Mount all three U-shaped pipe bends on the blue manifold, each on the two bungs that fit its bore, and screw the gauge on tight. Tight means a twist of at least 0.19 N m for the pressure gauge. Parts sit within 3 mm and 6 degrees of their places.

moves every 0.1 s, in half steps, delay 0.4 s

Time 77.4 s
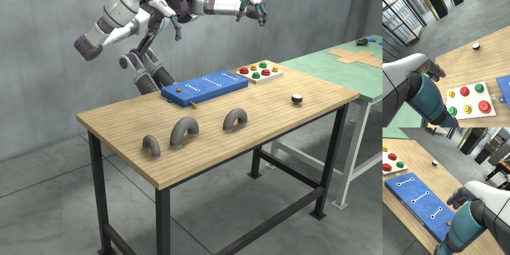C529 R469624724499600500583501445119t521486652i530630654m506630655e366648744 L580617780500600500416500555119t521514652i530370654m506370654e604621883

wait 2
B500498500
B500495500
B500493500
B500491500
B500489500
B500487500
B499485500
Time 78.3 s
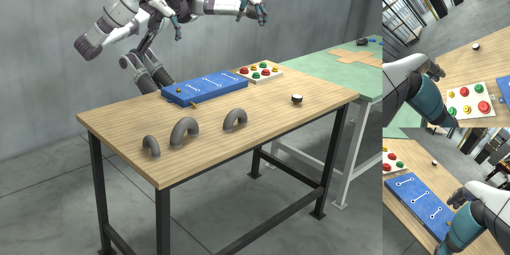C529 R468624723499600500583501445119t521486652i530630654m506630655e365648742 L579617779500600499416500555119t521514652i530370654m506370654e603621881

B499482500
B500480500
B500478500
B500477500
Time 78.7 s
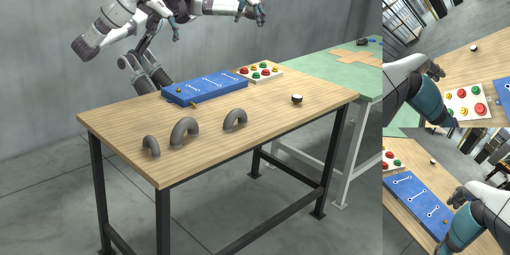C529 R465624719499600500583501445119t521486652i530630654m506630655e362648738 L576617775500600499416500555119t521514652i530370654m506370654e600621877

B499475501
B499473500
B499471500
B500469500
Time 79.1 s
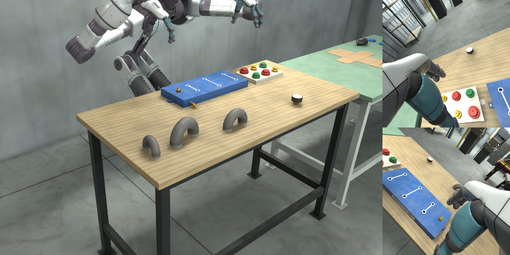C529 R460624711499600500583501445119t521486652i530630654m506630655e357648730 L571617767500600500416500555119t521514652i530370654m506370654e595621870

B500468501
B500467500
B499466500
B499464500
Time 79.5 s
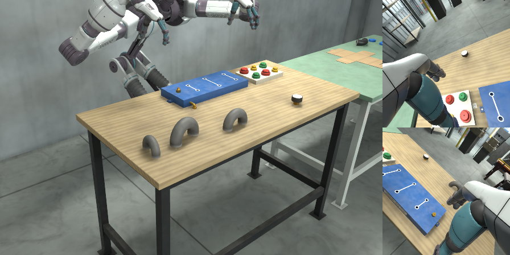C529 R453624702499600500583500445119t521486652i530630654m506630655e350648720 L564617757500600499416500555119t521514652i530370654m506370654e588621860

B499463500
B499462500
B499461500
B500460501
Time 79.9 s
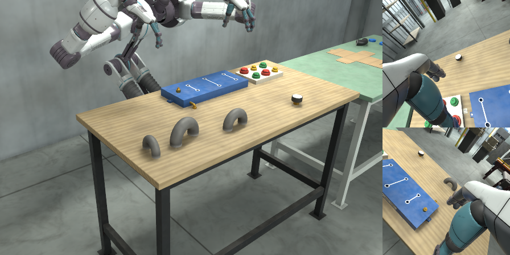C529 R446624690499600500583501445119t521486652i530630654m506630655e343648709 L557617746500600499416500555119t521514652i530370654m506370654e580621848

B500459501
B499459500
B499458500
B499458500
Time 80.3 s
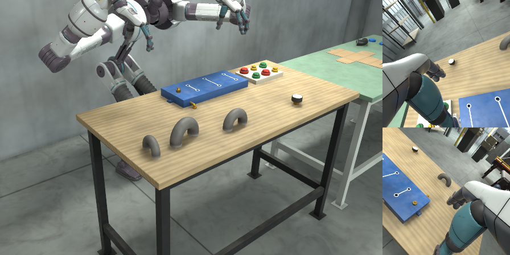C529 R436624676499600500583501445119t521486652i530630654m506630655e333648695 L547617732500600499416500555119t521514652i530370654m506370654e571621835

B499458500
B499458500
B500458500
B500458501
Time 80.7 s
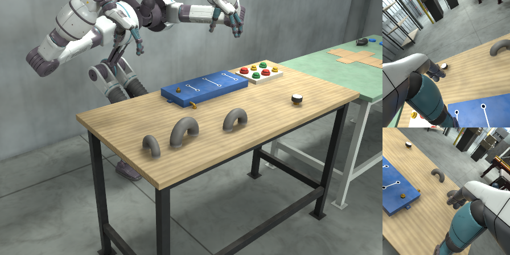C529 R427624662499600500583500445119t521486652i530630654m506630655e324648680 L537617718500600499416500554119t521514652i530370654m506370654e561621820

B499458500
B499459500
B499459500
B499460501
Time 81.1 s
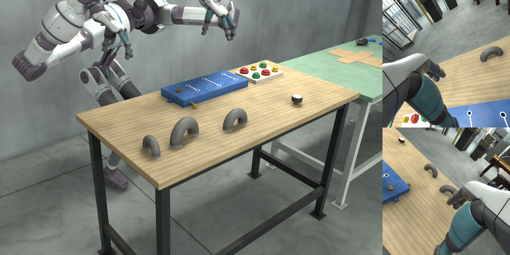C529 R417624647499600500583501445119t521486652i530630654m506630655e314648666 L528617703500600499416500554119t521514652i530370654m506370654e551621806

B499460500
B500461500
B500462500
B499464501
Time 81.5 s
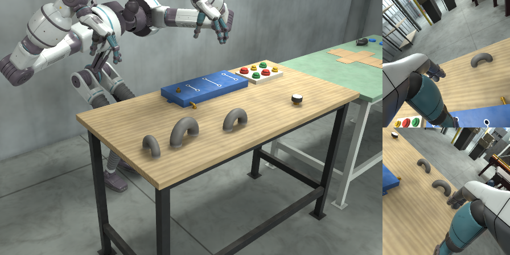C529 R407624633499600500584500445119t521486652i530630654m506630655e304648651 L518617689500600500416500554119t521514652i530370654m506370654e541621792

B499465500
B499466500
B500467500
B500469500
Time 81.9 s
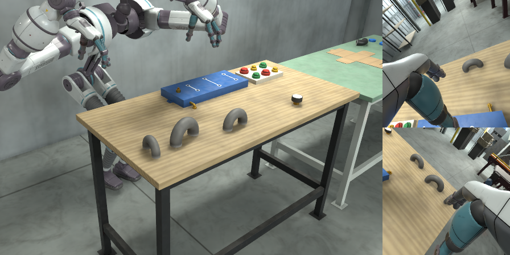C529 R399624619499600500584501445119t521486652i530630654m506630655e296648638 L509617675500600500416500554119t521514652i530370654m506370654e532621778

B499471500
B499472500
B499474501
B500476500
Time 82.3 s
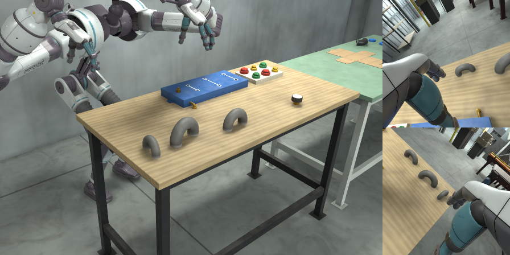C529 R391624608499600500584500445119t521486652i530630654m506630655e288648627 L502617664500600500416500554119t521514652i530370654m506370654e525621767

B500477500
B500479500
B500481500
B500484500
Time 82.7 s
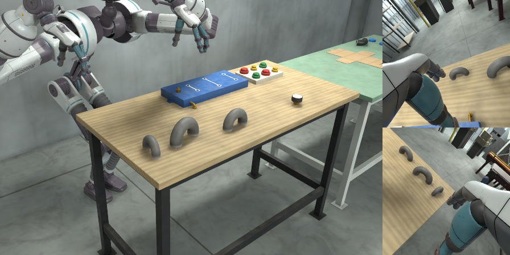C529 R385624599499600500584500445119t521486652i530630654m506630655e282648617 L495617655500600500416500554119t521514652i530370654m506370654e518621758

B499486500
B499488500
B500490500
B500492500
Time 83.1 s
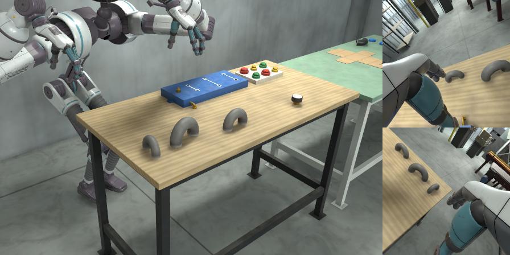C529 R380624592499600500584501445119t521486652i530630654m506630655e277648611 L491617648500600500416500554119t521514652i530370654m506370654e514621751

B500494500
hold
hold
hold
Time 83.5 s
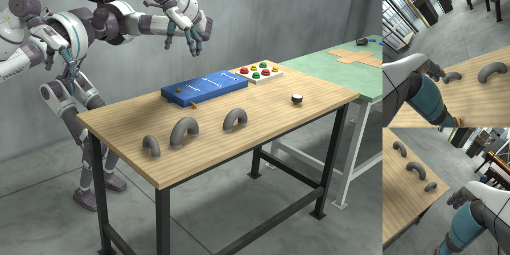C529 R378624588499600500584501445119t521486652i530630654m506630655e275648607 L488617645500600500416500554119t521514652i530370654m506370654e512621747

hold
hold
hold
hold
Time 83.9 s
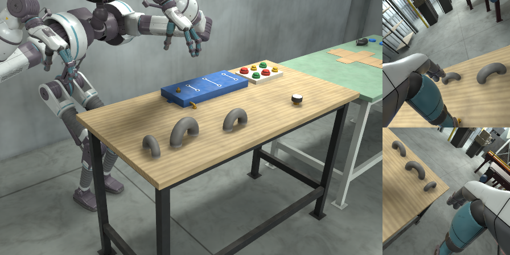C529 R378624588499600500584501445119t521486652i530630654m506630655e274648606 L488617644500600500416500554119t521514652i530370654m506370654e511621747

Li501500500
Li502500500m501500500
Li503500500m502500500
Lm503500500
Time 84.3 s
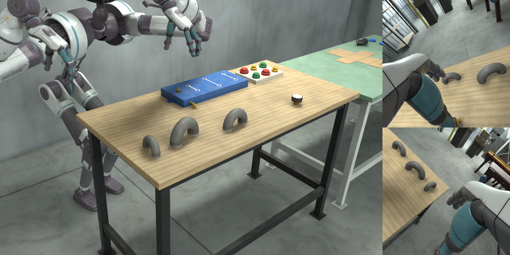C529 R378624588499600500584501445119t521486652i530630654m506630655e274648606 L488617644500600500416500554119t521514652i530371654m506370654e511621747

hold
hold
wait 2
L510504509t500498501i501505501m500502500e508486521
L521508519t500495501i501509501m500506500e516474543
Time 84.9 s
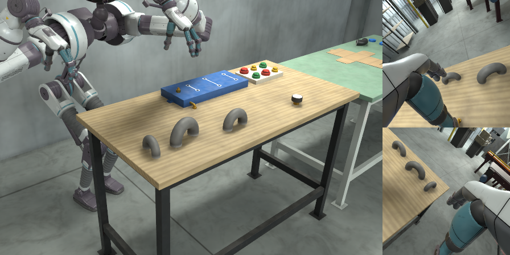C529 R378624588499600500584501445119t521486652i530630654m506630655e274648606 L488617644500600500416500554119t521514652i533371654m509370654e511621747

L537512535500498500500t500491501i500510500m500509500e523464571
L552516548500496500500t500489501i500510500m500510500e525460590
L566520563t500489501i500509500m500510500e526450616
L573526572499496502500i500510500m500511500e523446631
L580528577499496502500i500510500m500511500e514462624
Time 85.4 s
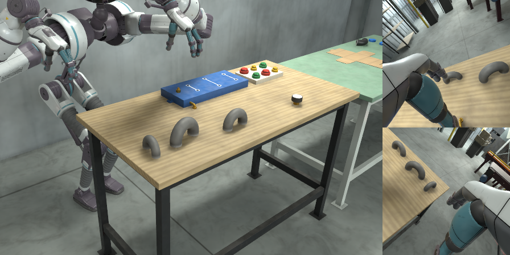C529 R377624588499600500584501445119t521486652i530630654m506630655e275649606 L492619648500600500416500554111t521509653i534380655m509376654e514617755

L581526575499496502500t500499498i500511500m500511500e512496611
L579530574499496502500t500495499i500511500m500510500e509522595
L579528574500494500500t500492500i500511500m500511500e507532588
L579526574t500490500i500505500m500511500e503526589
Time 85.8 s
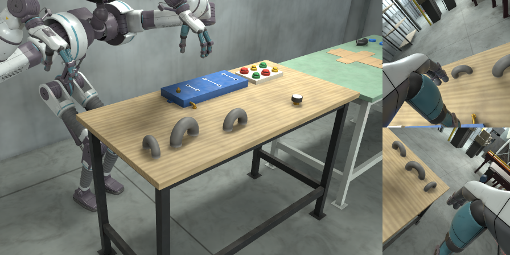C529 R378624588500600500584500445119t521486652i530630654m506630655e274648607 L506624662501600500414500552086t522498654i534393655m509390654e518607780

L579528574500496500500t500489500i500505500m500505500e499526588
L579528574500496500500t500490500m500505500e496528585
L579528574500494500500t500490500i500503500e492526582
L577530573t500498500i500503500e490524577
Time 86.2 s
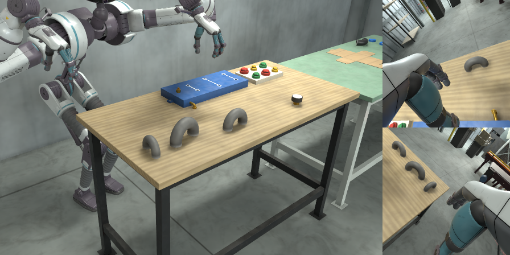C529 R378624588499600500584500445119t521486652i530630654m506630655e274648606 L523630678500600500413500549065t522490654i534406655m509404654e519612799

L577530573500496500500t501487498i499508499m500508498e489532568
L579528574500496500500t500499500i500499500m500501500
L579528574500496500500t500499500i500498500
L576530575500496500500t499502500i501496500m500496501
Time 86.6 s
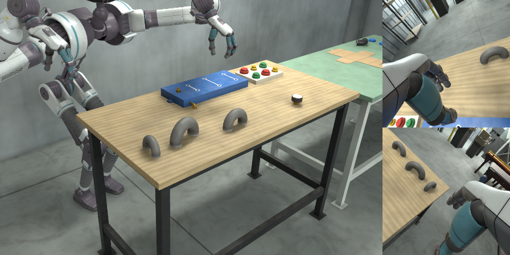C529 R378624588499600500584500445119t521486652i530630654m506630655e274648607 L539636694500600500411500546050t522479654i534409655m509409654e517617816

L577528573500494500500
L577528573i500499500e482514555
L579528574501496498500e481508553
L579528574501496498500e480510550
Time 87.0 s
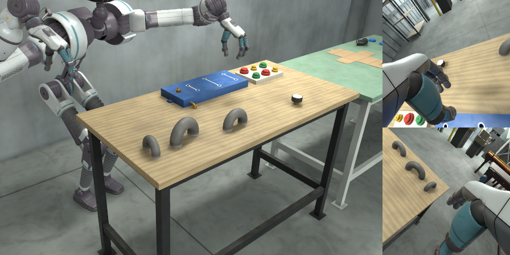C529 R378624588499600500584500445119t521486652i530630654m506630655e274648607 L555642710500600500410500544045t522476653i534410654m509410654e514624830

L579526574499494497500e483508541
L578530576500494500500e484510537
L577532573500496500500e486514531
L577526573501496498500e487506527
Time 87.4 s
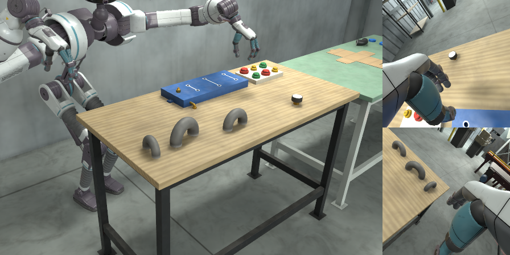C529 R378624588500600500584500445119t521486652i530630654m506630655e274648606 L571647725500600500409500541046t521475653i534409654m509409654e510626840

L577530573501496498500
L578528576498496499500
L577528573498496499500
L577528573501494498500
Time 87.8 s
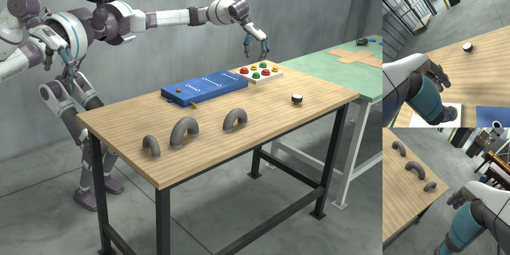C529 R378624588499600500584500445119t521486652i530630654m506630655e275648606 L588654741499600500407499538046t521475653i534409654m509409654e507628847

L577530573e496504507
L576530571501496498500e499498502
L571530567501496498500
L559528557501496498500
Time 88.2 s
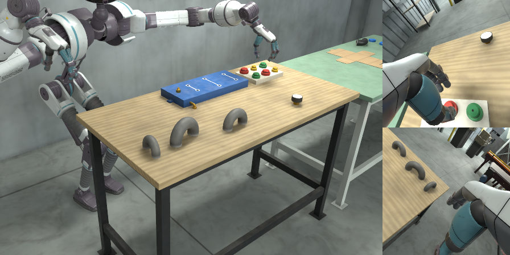C529 R378624588499600500584500445119t521486652i530630654m506630655e275648606 L604659757499600500406499535046t521475653i534409654m509409654e505631850

L547526545
L531522529501498498500
L518518516
L508510507
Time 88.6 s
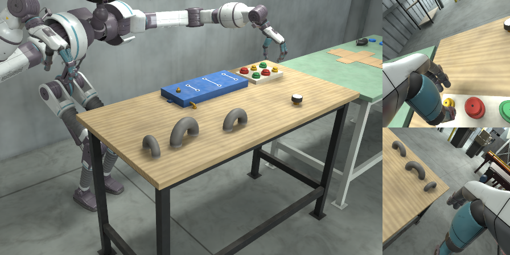C529 R378624588499600500584500445119t521486652i530630654m506630655e275648606 L618666771499600500405499532046t521475653i534409654m509409654e505631850

hold
hold
hold
L496506494
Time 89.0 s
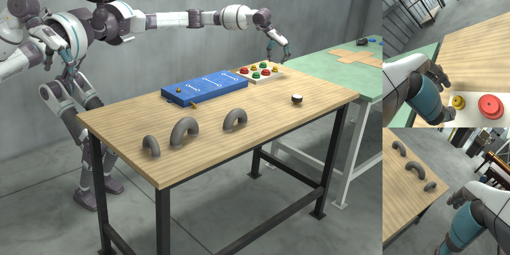C529 R378624588499600500584501445119t521486652i530630654m506630655e275648606 L623670776500600500405500532046t521475653i534409654m509409654e505633849

L492516491
L492530491498498499500
L496542494
L497544497
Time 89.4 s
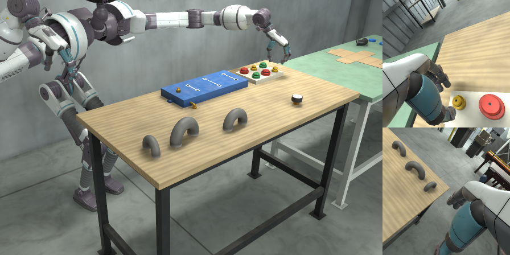C529 R378624588499600500584501445119t521486652i530630654m506630655e275648606 L623670775500600500405500532046t521475653i534409654m509409654e505633849

L498538499t500499500i500501500m500502500
L500526500t500496500i500504500m500505500
L500516500t500492500i500508500m500508500
L500506500t500490500i500510500m500510500
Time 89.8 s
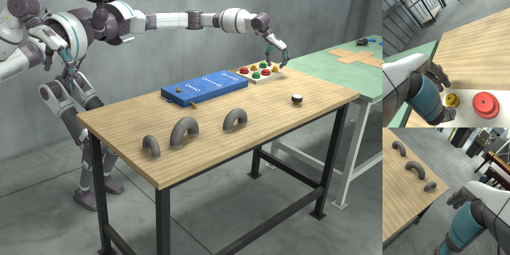C529 R378624588499600500584501445119t521486652i530630654m506630655e274648606 L621677774500600500405500531046t521475653i534409654m509409654e505635850

Lt500490500i500511500m500510500
Lt500502500i500499500m500501500
L500502500t500495498i499501499m500502498
Lt501488497i499504498m500505497
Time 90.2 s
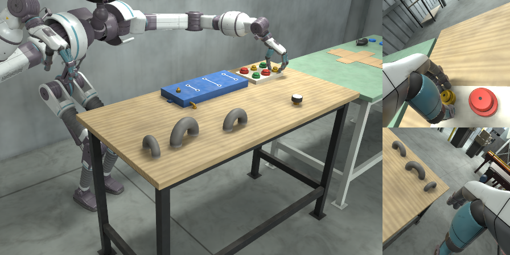C529 R378624588499600500584501445119t521486652i530630654m506630655e275648606 L621681774500600499405500531032t522468653i534416655m509417655e504637850

L500500500t501483496i499507498m500507497
L500494500
L500486500t501484496i499508498m499509497e503488499
L500474500
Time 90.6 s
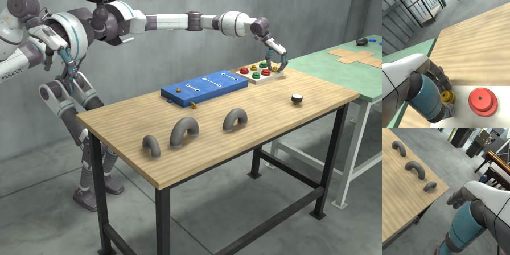C529 R378624588499600500584501445119t521486652i530630654m506630655e275648606 L621681774500600499405500531030t522468653i533418654m509418654e504637850

L500464500
L493458496
L483454488
L461456471
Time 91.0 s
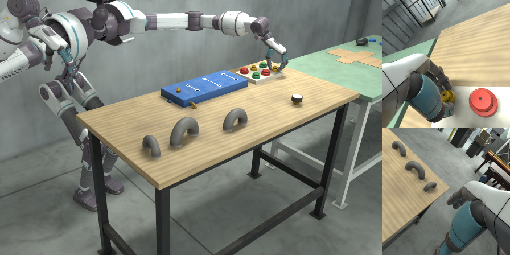C529 R378624588499600500584501445119t521486652i530630654m506630655e274648606 L621679774500600499405500531029t522467653i533418654m509418654e505635850

L439464455
L420476442e493490515
L413486438e494492513
L410494435e495496509
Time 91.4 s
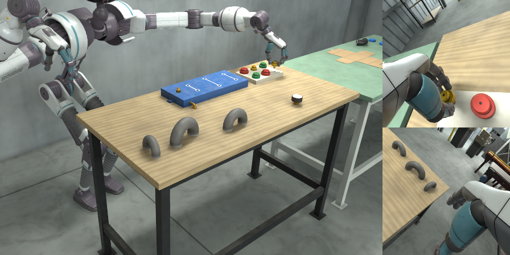C529 R378624588499600500584501445119t521486652i530630654m506630655e274648606 L618670771500600499405501531029t522467653i533418654m508418654e504633851

L410498435e499496502
L408502434
L408502434
L408500432
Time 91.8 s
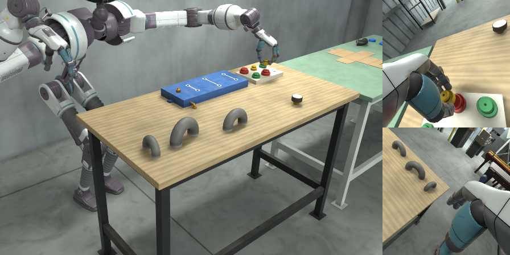C529 R378624588499600500584501445119t521486652i530630654m506630655e274648606 L600666758501600500405501531029t522467653i533418654m508418654e502632854

L408500432
L408502432e514498475
L410502435e515496473
L410500435e517498468
